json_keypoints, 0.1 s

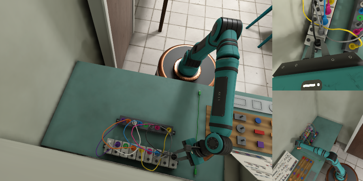R 875 235 125, 48 -38 -79, -62 -78 0, 21. Camera 1042 87 1002, -35 -23 -91, -59 81 2
{"arm": {"points": [817.9, 280.7, 220.2, 887.6, 250.9, 125.0, 862.2, 219.0, 125.1]}}

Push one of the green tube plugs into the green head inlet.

{"arm": {"points": [817.2, 281.5, 224.8, 886.7, 251.8, 129.3, 861.3, 219.9, 129.4]}}
